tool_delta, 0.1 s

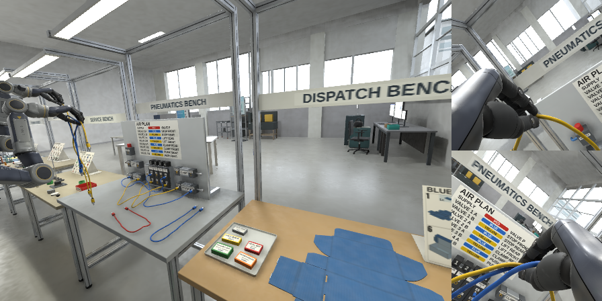R -786 4 1015, 36 74 57, 40 -67 63, 0, tips 11 42 124, 18 54 126, 4 57 124, -13 50 122, -28 51 109. L -1051 -124 1237, 36 74 57, -40 67 -63, 0, tips 17 -40 126, 22 -55 127, 4 -54 123, -13 -49 122, -27 -51 109. Base. Camera 1416, -1 19 98, 100 6 0

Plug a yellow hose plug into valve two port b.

R500500499500500500501t507527488i502484493m500494497r500498499 L500500499t502469486i498517493m500503499 B501505500
